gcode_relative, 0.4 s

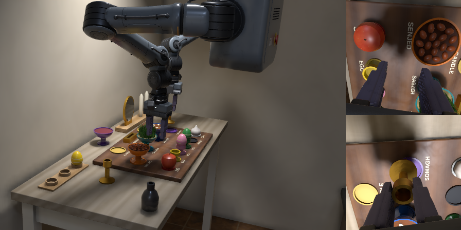R 371 -277 129, 0 0 -100, -98 -21 0, 29. L 275 82 132, 0 0 -100, 100 -5 0, 47. Base. Camera -281 1340 634, 35 -89 -30, -92 -38 7

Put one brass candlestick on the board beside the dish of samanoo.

T1 G91 G1 X71.6 Y59.3 Z-4.8 A0.0 B0.0 C0.0 S23.9
T2 G91 G1 X36.7 Y84.7 Z-11.7
